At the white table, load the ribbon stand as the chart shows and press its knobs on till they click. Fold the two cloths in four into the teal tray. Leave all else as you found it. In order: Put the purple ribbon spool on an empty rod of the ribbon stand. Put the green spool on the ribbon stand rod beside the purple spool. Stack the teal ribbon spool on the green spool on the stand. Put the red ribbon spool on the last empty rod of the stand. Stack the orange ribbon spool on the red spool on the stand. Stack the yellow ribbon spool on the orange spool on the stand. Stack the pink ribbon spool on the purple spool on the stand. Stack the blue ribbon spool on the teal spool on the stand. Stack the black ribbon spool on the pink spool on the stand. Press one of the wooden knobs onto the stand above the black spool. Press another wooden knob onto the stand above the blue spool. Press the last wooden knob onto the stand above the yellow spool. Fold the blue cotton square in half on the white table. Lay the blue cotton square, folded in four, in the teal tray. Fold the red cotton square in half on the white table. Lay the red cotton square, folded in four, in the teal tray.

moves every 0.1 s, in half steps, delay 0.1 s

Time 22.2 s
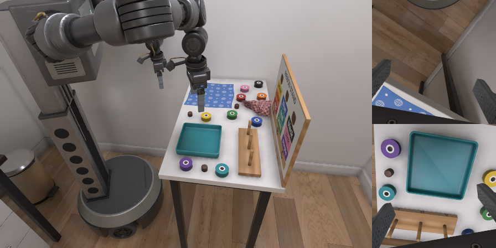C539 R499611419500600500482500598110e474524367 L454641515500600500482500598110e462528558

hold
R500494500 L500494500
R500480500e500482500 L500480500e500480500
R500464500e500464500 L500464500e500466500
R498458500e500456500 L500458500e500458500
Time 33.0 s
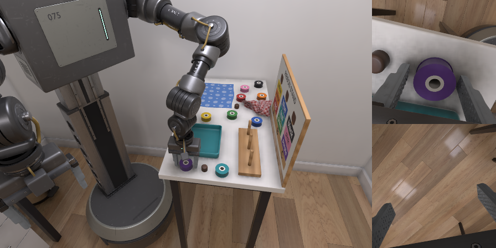C539 R420601315500600500569500573110e363515304 L486665390500600500402500519064e514558430

hold
L500500502500500500496
hold
hold
L500500500500500500496
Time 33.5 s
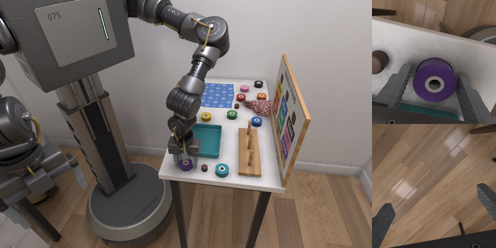C539 R420601315500600500569500573110e363515304 L486665391500600500402500519060e514558430

hold
L500500500500500500496
hold
L500500500500500500496
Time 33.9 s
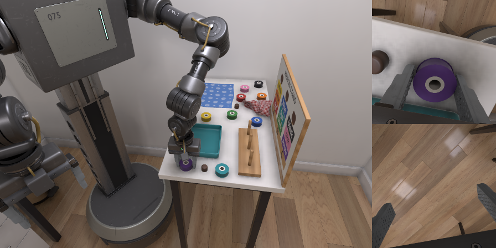C539 R420601315500600500569500573110e363515304 L486665391500600500402500519052e514558430

hold
L500500500500500500496
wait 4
L500486500
L500470500
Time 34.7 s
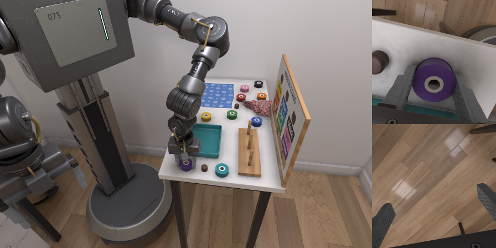C539 R420601315500600500569500573110e363515304 L486665391500600500402500519048e513558430

L502452500498502500500
L508440501
L528432500500500502500
L551432498
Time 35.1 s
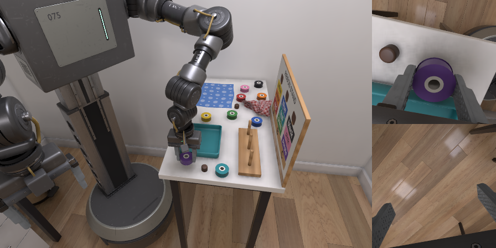C539 R420601315500600500569500573110e363515304 L487654390500600499402501520048e516552431

L573442497
L585456497
L591462495
L589464495
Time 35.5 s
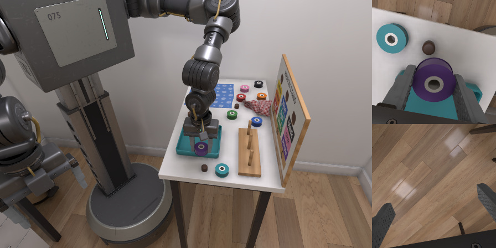C539 R420601315500600500569500573110e363515304 L503643390499600500402499520048e522542437

L591470495
L594476494
L583486494500500498500
L569494493
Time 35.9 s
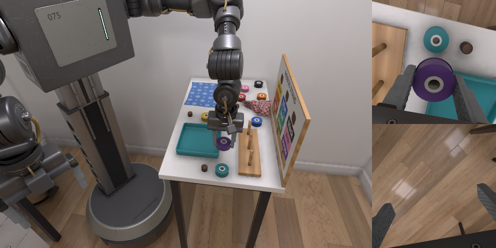C539 R420601315500600500569500573110e363515305 L522637388499600500402499520048e525537441

L553498493
L537500497
L518500498
hold
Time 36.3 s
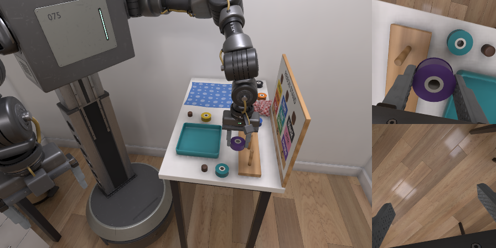C539 R420601315500600500569500573110e363515305 L532637387500600500402500520048e524537441

L500500500
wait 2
L508500499
L518502498
L531504496
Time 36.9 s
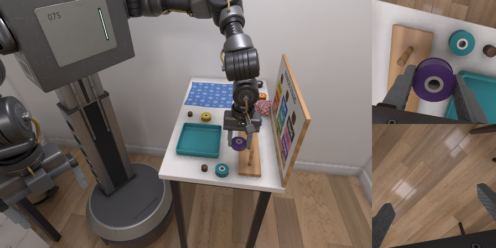C539 R420601315500600500569500573110e363515304 L533637387500600500402500520048e524537440

L539506495
L541508493
L539508493
L529510496
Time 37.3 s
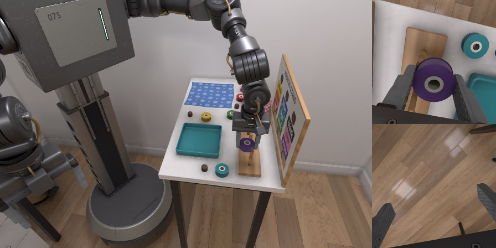C539 R420601315500600500569500573110e363515304 L540638386500600500402500520048e522539438

L514512498
L506510501
hold
hold
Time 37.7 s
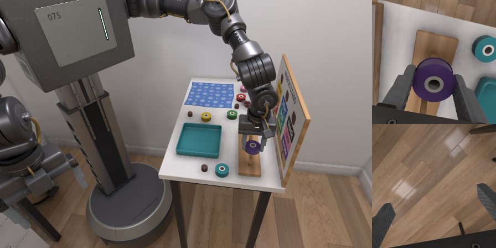C539 R420601315500600500569500573110e363515304 L545640385500600500402500520048e521542436

L500500500
hold
L500504500
L500510500
L500512500
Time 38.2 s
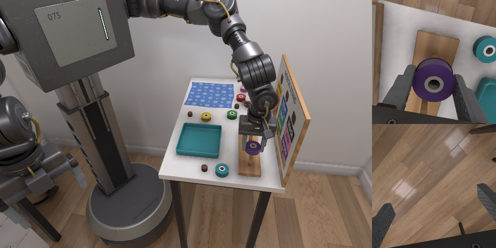C539 R420601315500600500569500573110e363515304 L545641385500600500402500520048e520542435

L498510500
L498510500
L500512500
L500512500
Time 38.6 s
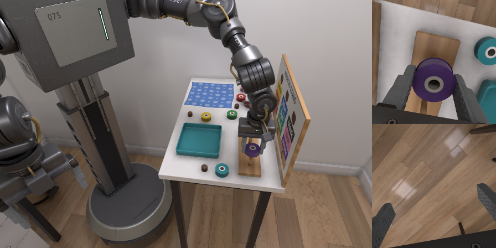C539 R420601315500600500569500573110e363515304 L545643385500600500402500520048e520544435

L500512500
L500510500
L500510500
L500510500
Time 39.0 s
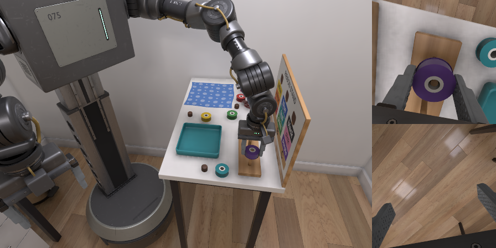C539 R420601315500600500569500573110e363515304 L545646385500600500402500520048e519546434

L500512502
L500512502
L500512500
L500510500
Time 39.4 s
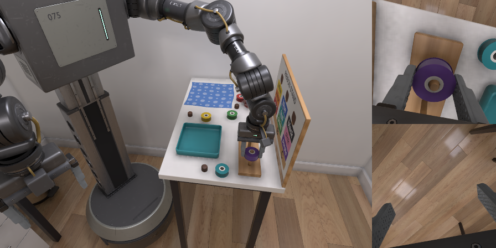C539 R420601315500600500569500573110e363515304 L545648385500600500402500520048e519548434

L500510500
L500510500
L500512500
L500512500
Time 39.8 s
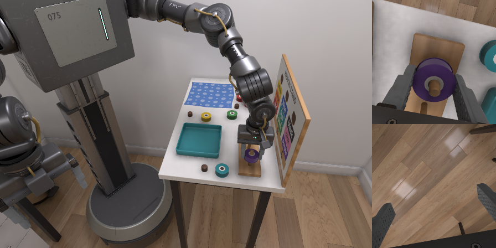C539 R420601315500600500569500573110e363515304 L545651385500600500402500520048e518550433

L498512500e494520497
L500510500
L500510502
L500512500
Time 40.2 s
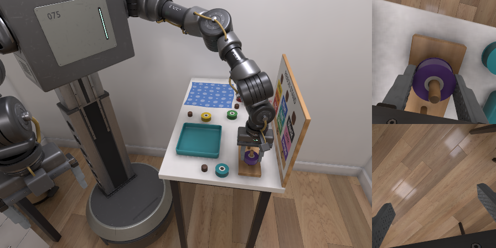C539 R420601315500600500569500573110e363515304 L545653385500600500402500520048e517554433

L500510500
L500510500
L500512500
L500512500
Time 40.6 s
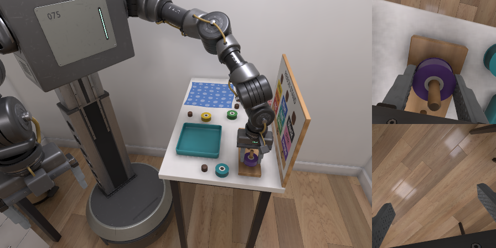C539 R420601315500600500569500573110e363515304 L545656385500600500402500520048e516555432

L500512502
L500510500
L500510500
L500510500
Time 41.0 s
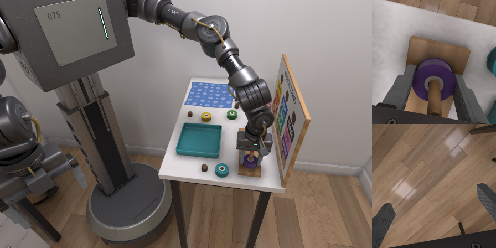C539 R420601315500600500569500573110e363515304 L545658385500600500402500520048e515558431

L500512500
L500512500
L500510500
L500500500
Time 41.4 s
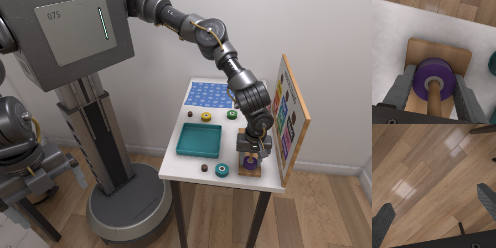C539 R420601315500600500569500573110e363515304 L545660385500600500402500520048e513560430

hold
hold
hold
hold
hold
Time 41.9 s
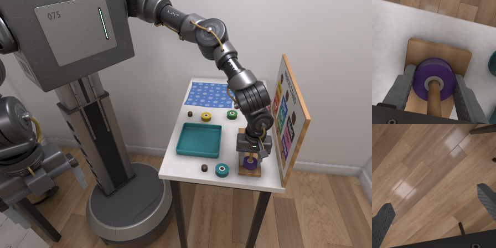C539 R420601315500600500569500573110e363515304 L545660385500600500402500520048e513560430

L500500502500500500516
hold
hold
hold
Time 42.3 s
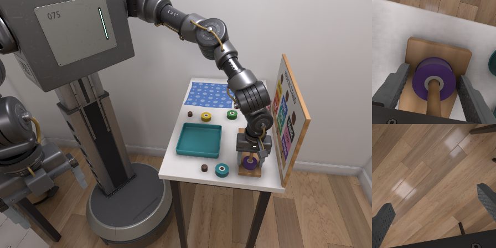C539 R420601315500600500569500573110e363515304 L545660385500600500402500520064e513560431

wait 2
L502486500
L502468500
L500450500
L498436500
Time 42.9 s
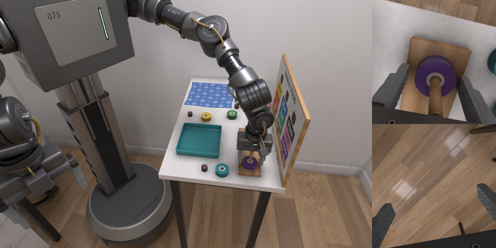C539 R420601315500600500569500573110e363515304 L545657385500600500402500520064e515557432

L500418500
L499406506
L500420532502498500500
L498444562502496502500
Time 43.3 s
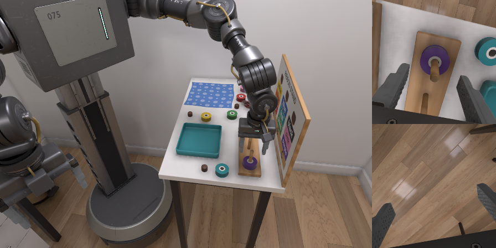C539 R420601315500600500569500573110e363515304 L545641385500600500402500520064e521544436

L499474587500494502500
L499494601500494500500
L499504605500494500500
L499504603500494502500
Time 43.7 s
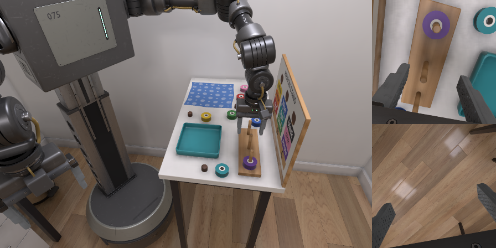C539 R420601315500600500569500573110e363515304 L545634402500600500401500516064e531536455

L497504602500494502500
L497504604502494502500
L497504604502494500500
L499506605502494500500
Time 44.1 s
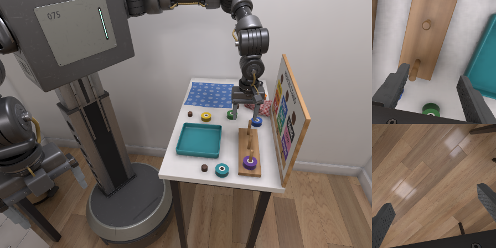C539 R420601315500600500569500573110e363515304 L544634423500600500401500512064e537535476

L497512602500494500500
L496520600500492500500
L492536596500492502500
L493550590502494502500e491522569
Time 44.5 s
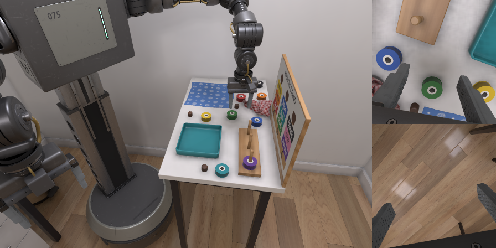C539 R420601315500600500569500573110e363515304 L544637445500600500400500507064e538536497

L492562580500494500500e491524553
L493568570e490530545
L495568544500496500500
L498566520
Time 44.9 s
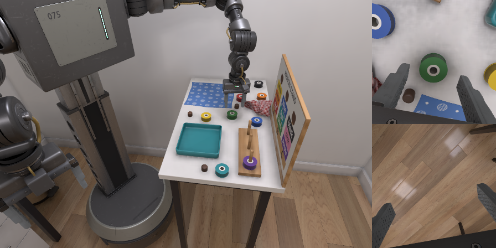C539 R420601315500600500569500573110e363515304 L542649462500600500400500503064e536542510

L500554504e497544496
L500540500
L500528500
L500520500
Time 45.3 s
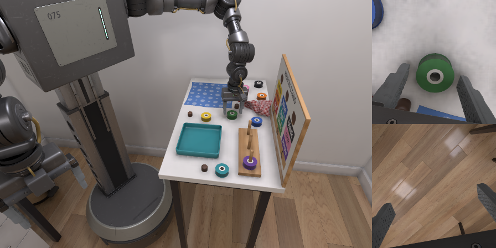C539 R420602315500600500569500573110e363515304 L542661465499600500400499502064e536550510

L500514500
L498510500
hold
hold
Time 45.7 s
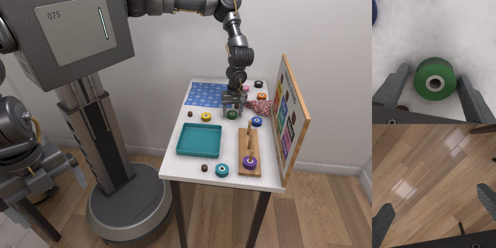C539 R420601315500600500569500573110e363515304 L542664465500600500400500502064e535552508

hold
L500500500500500500496
hold
hold
L500498500500500500496
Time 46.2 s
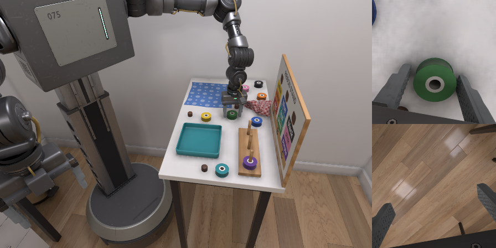C539 R420601315500600500569500573110e363515304 L542665465500600500400500502060e535552508

hold
L500500500500500500496
L500500500
L500500500500500500496
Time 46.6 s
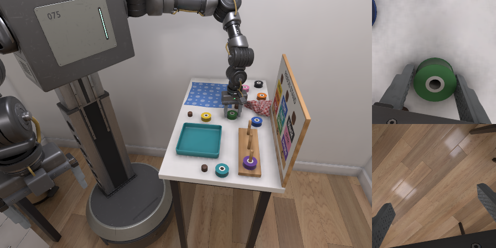C539 R420601315500600500569500573110e363515304 L542665465500600500400500502052e535552508

hold
L500500500500500500496
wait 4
L500486500
L500472500
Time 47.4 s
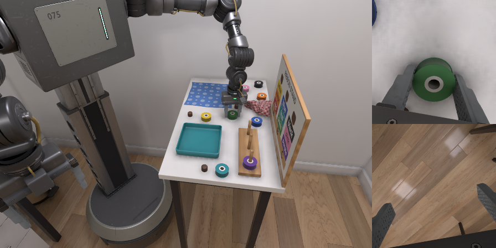C539 R420601315500600500569500573110e363515304 L542665465500600500400500502049e535552508

L500454498
L499442494
L505434472500502500500
L510432449500504500500
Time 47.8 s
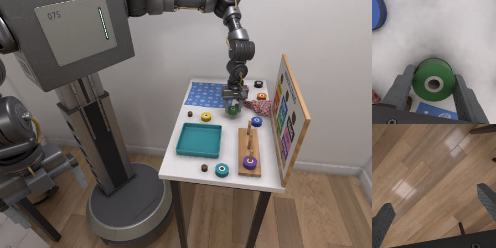C539 R420601315500600500569500573110e363515304 L542656464500600500400500502049e536548511

L514434433500506500500
L515438429500506500500
L513444425500506498500
L512450423500506498500
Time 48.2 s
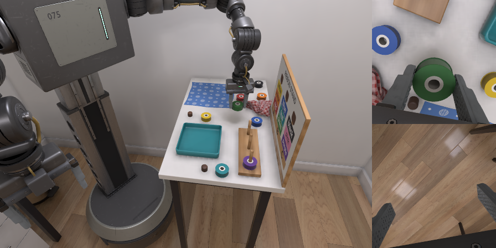C539 R420601315500600500569500573110e363515304 L545642452500600500400500505049e537541503

L510468417500506500500e506476420
L507484408500506500500e503486410
L506496406500506500500
L506498404500506500500
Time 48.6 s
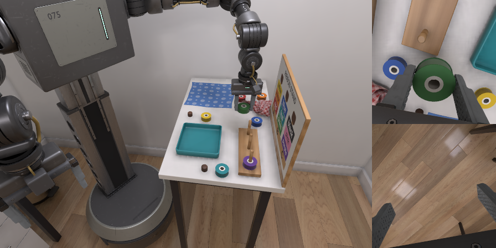C539 R420601315500600500569500573110e363515304 L547635434500600500400500510049e538537487

L506496406500506500500
L503496408500506498500
L504504422498506498500
L503514440
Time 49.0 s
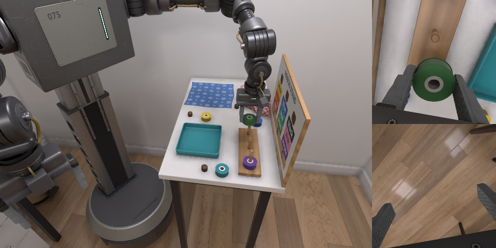C539 R420601315500600500569500573110e363515304 L548634414500600500401500514049e535538467

L502524468500502500500
L501528488
L502518500
hold
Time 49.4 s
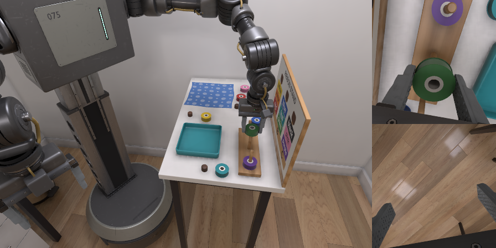C539 R420601315500600500569500573110e363515304 L548639406500600500401500516049e532541457

hold
hold
L500500500
hold
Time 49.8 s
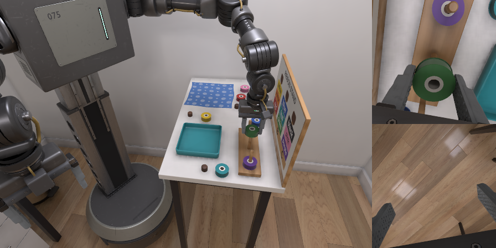C539 R420601315500600500569500573110e363515304 L549639406500600500401500516049e532542458

hold
L500504500
L500508500
L500512500
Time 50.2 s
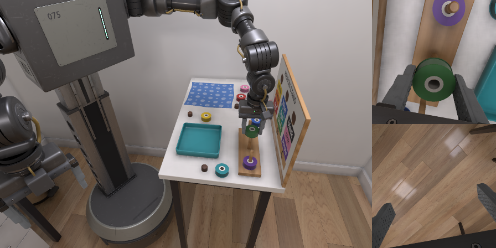C539 R420601315500600500569500573110e363515304 L549640406500600500401500516049e532542457

L500512500
L500512502
L500512502
L500512500
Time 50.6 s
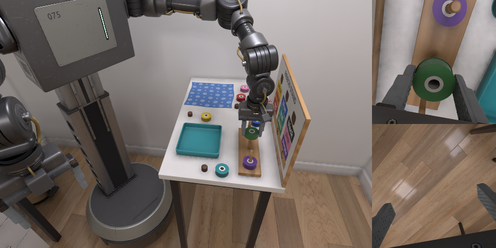C539 R420601315500600500569500573110e363515304 L549642406500600500401500516049e532544457

L500510500
L500510500
L500510500
L500512500
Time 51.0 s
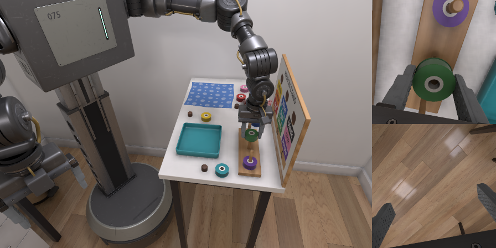C539 R420601315500600500569500573110e363515304 L549645406500600500401500516049e532545456

L500512500
L498512500
L500510500
L500510500
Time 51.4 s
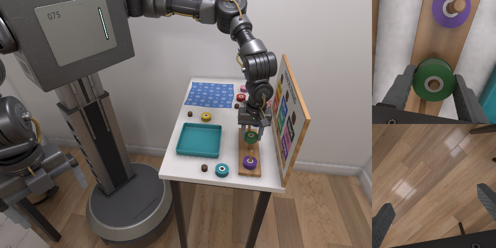C539 R420601315500600500569500573110e363515304 L549647406500600500401500516049e531547456

L500510500
L500512502
L500512502
L500512500
